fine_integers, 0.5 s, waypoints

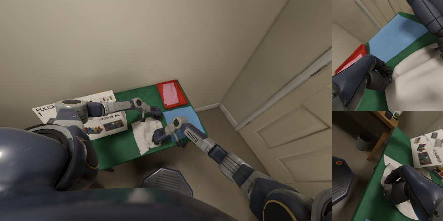R 331 104 14, -1 3 -100, -42 91 3, 19, tips 15 34 123, 21 67 125, 4 68 125, -13 64 122, -28 66 109. L 498 173 16, 1 -1 -100, -43 90 -1, 0, tips 17 -45 121, 21 -59 125, 4 -55 124, -12 -53 122, -27 -54 109. Base. Head 12 56. Camera 103 16 755, 55 12 -83, 21 -98 0
33062,10418,1417,6729,-30621,-525,1891,1537,3354,12287,2091,6654,12468,405,6836,12498,-1268,6404,12188,-2785,6627,10924,49805,17257,1582,-6887,30613,-102,0,1674,-4522,12121,2106,-5875,12513,384,-5515,12410,-1243,-5283,12157,-2717,-5427,10914,0,0,0,2103,9770

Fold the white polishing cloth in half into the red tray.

32936,10507,1375,6717,-30616,-454,2273,1541,2868,12417,2091,6453,12473,404,6468,12503,-1269,6533,12189,-2784,6740,10924,49824,17282,1532,-6887,30616,-94,0,1734,-5587,11698,2031,-4716,12088,438,-5205,12276,-1244,-5275,12158,-2705,-5425,10915,16,0,0,2103,9770
